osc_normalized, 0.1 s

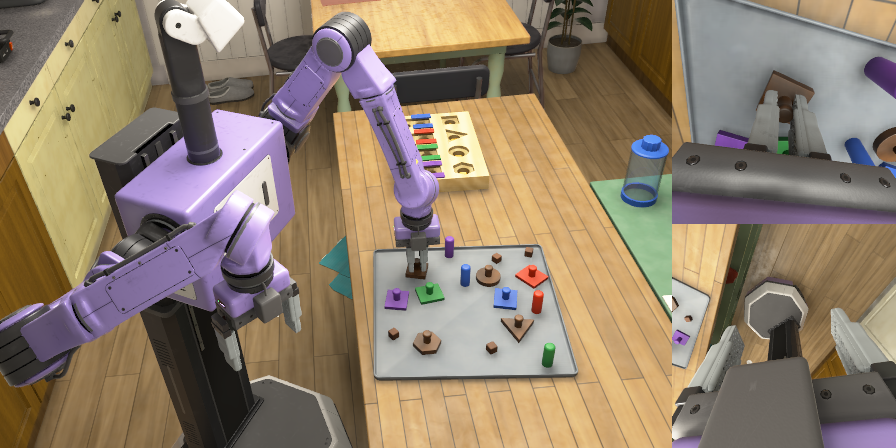R 375 -330 340, 0 0 -100, -41 -91 0, 94. L 393 224 30, 0 0 -100, 89 46 0, 16. Base. Camera 824 -863 1082, -39 68 -62, 89 45 -8

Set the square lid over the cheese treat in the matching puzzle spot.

[0.000, 0.000, 0.000, 0.000, 0.000, 0.000, -1.00, -0.004, 0.015, 0.077, 0.000, 0.002, 0.005, 1.00, 0.000, 0.000, 0.000]
